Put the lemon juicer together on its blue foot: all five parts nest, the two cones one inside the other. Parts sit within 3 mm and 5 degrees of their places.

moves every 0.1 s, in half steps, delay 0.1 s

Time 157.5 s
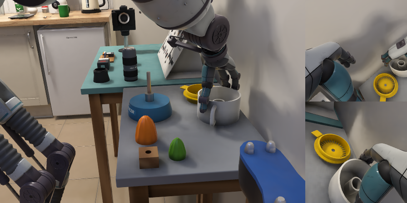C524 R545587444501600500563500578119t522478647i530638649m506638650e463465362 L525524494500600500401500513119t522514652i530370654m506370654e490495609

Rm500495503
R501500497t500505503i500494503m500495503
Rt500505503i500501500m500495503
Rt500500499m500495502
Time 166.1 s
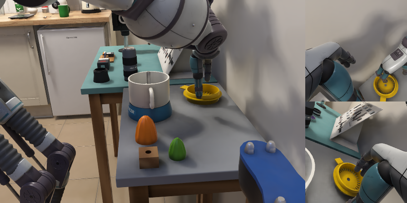C524 R535582465505598520525479595071t521507653i530599655m506597654e459491352 L525524493499600500401499513119t522514652i530370654m506370654e490495609

Rt500511500i500489500m500489500
Rt500511500i500489500m500495500
Rt500511500i500495500m500495500
Rt500511500i500495500m500497500
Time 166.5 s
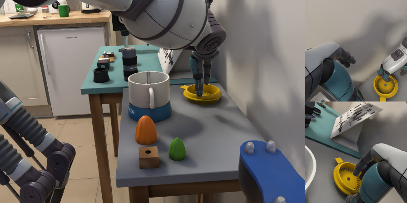C524 R535582465505598520525479595046t521520653i529586655m506586654e459491352 L525524493500600500401499513119t522514652i530370654m506370654e490495609

Rt500511500
Rt500502500i500496500
Rt501511498i500491498m500495499
Rt500501500i501500500m500499500
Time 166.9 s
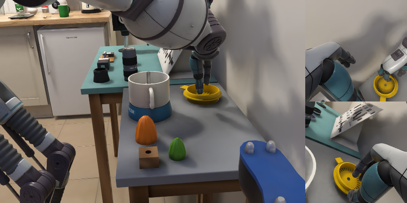C524 R535582465505598520525479595033t521529653i529582655m506583654e459491352 L525524493500600500401500513119t522514652i530370654m506370654e490495609

R501512502t500503500i500500499m500499500
R499526503503500501500i500505501m500502501
R498538501
R499544498e500534500
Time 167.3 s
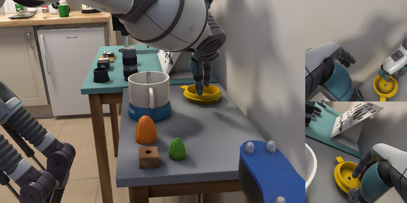C524 R535585465505598521525478594028t521533653i530581654m506582655e459495352 L525524494500600500401500513119t522514652i530370654m506370654e490495609

R502540499m500501500e504530505
R500534500e504524505
R500518500e500512500
Re500506500
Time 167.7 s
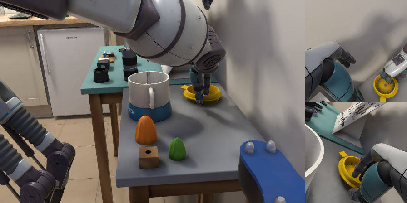C524 R535593465505598521525478594029t521533653i530582655m506583655e460500353 L525524493499600500401499513119t522514652i530370654m506370654e490495609

R500500500
hold
hold
hold
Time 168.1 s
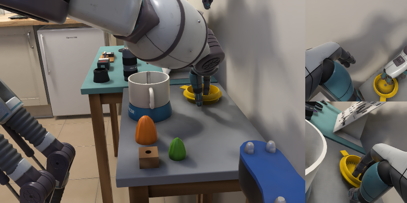C524 R535593465505598521525478594029t521533653i530582655m506583655e460500353 L525524493499600500401499513119t522514652i530370654m506370654e490495609

R502502499t500503500i500497500m500497500
R499504498497500499500t500505500i500495500m500494500
R499504498i500494500
Rt500504500i500494500m500494500
Rt500504500i500494500m500494500
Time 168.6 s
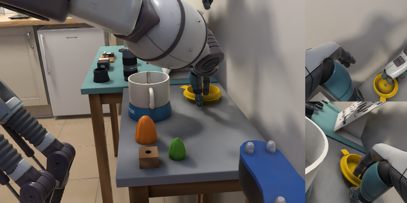C524 R535594465506598520525479595020t522538653i530577655m506578655e460499353 L525524493500600500401500513119t522514652i530370654m506370654e490495610

Ri500494500m500494500
Rt500504500i500494500m500494500
Rt500501500i500494499m500499499
Ri500498499m500498499
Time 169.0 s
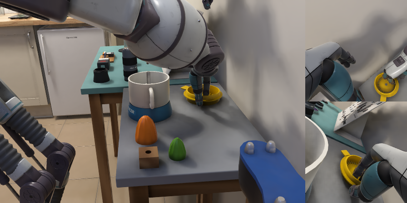C524 R535594465506598520525479595011t522540654i530571655m506572655e460499353 L525524493500600500401500513119t522514652i530370654m506370654e490495610

Rt500505499i500497499m500498499
Rt500508498i500497499m500497499
R500496500
R500478500t501508498i500495499m500496499
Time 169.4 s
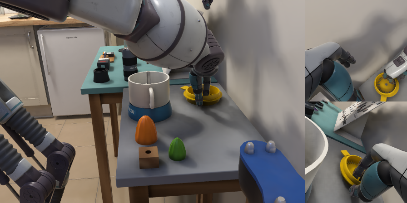C524 R535594465505598520525479595010t522541653i530570655m505572655e460499353 L525524493499600500401499513119t522514652i530370654m506370654e490495609

R500454500i500494498
R492426496e484458484
R484406491e476452479
R471402482501498502500e462446468
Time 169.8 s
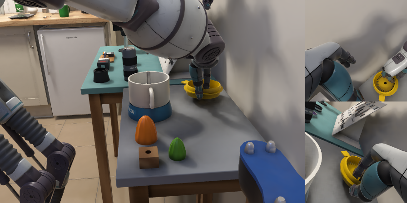C524 R534583464506598520525479595009t522541653i530570655m505571655e457491350 L525524494499600500401499513119t522514652i530370654m506370654e490496609

R458404474e452446463
R442420465
R432430460500498500500
R421442455500496500500
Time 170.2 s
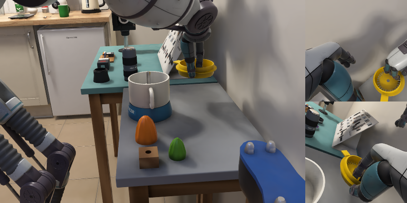C524 R525565458505598520524479595009t522541653i530570655m505571655e445480342 L525524494499600500401499513119t522514652i530370654m506370654e490496609

R416454450
R413466447501498502500e406496447
R410474446e400512447
R409486444501496502500
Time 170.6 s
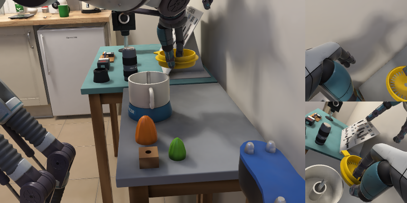C524 R507556448506598520522479595009t522541653i530570655m505571655e426478331 L525524494499600500401499513119t522514652i530370654m506370654e490495610

R415496448
R437508462
R461516477
R484516491
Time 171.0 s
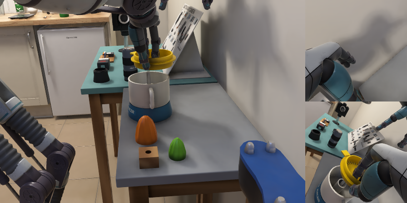C524 R492555439506598521521478595009t522541653i530570655m505571655e410481324 L525524493500600500401500513119t522514652i530370654m506370654e490495610

hold
hold
R499500498
R497500499
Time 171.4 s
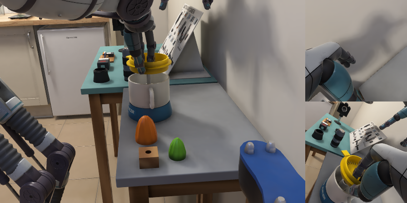C524 R491557438505598521521479595009t522541653i530570655m505571655e410482324 L525524494499600500401499513119t522514652i530370654m506370654e490495610

R498508501500496500500
R497518505499492498500
R499524504
R501522502
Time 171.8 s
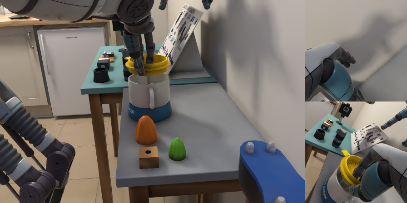C524 R490559439505598520518479596009t522541653i530570655m505571655e411482324 L525524493500600500401500513119t522514652i530370654m506370654e490495610

R500526500
R500532500e506518498
R500536500
R500534500
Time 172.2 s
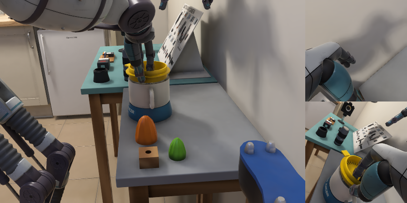C524 R491565439505598520517479596009t522541653i530570655m505571655e413485325 L525524494500600500401500513119t522514652i530370654m506370654e490495610

R500520500
hold
hold
hold
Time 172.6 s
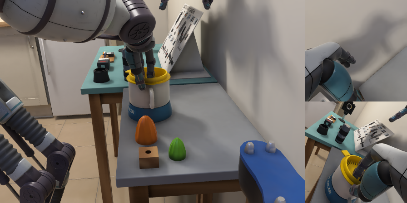C524 R491568439505598520518479596009t522541653i530570655m506571655e413486325 L525524493500600500401499513119t522514652i530370654m506370654e490495610

Rt500506498i500497499m501498499
Rt500502500i500499500m500499500
Rt500499500i500501500m500501500
hold
R499500496t500499500i500501500m500501500
R500496494t500499500i500501500m500501500
R499476496t500497500i500503500m500503500
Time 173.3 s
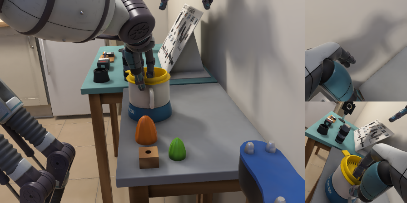C524 R490568438505598520518479596013t522539654i530573655m505573655e413486325 L525524494499600500401499513119t522514652i530370654m506370654e490495610

R503454495t500494500i500508499m500509499
R511442475497494499500t500492500i500513499m500513499
R521450451494488500500t500490500i500514499m500514499
R533482428490482501500t500489500i500512500m500511500e503500501
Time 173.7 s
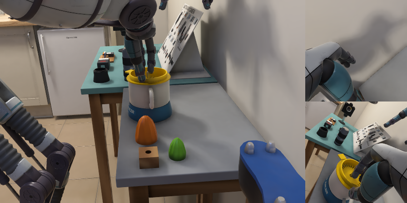C524 R492558433505598519514481597033t521531654i530585654m505585655e410483324 L525524494500600500401500513119t522514652i530370654m506370654e490495610

R540518413488480502500e516510505
R544542405488478502500t500497500i500503501m500502500e523514505
R544548405488478502500
R542554410486480503500
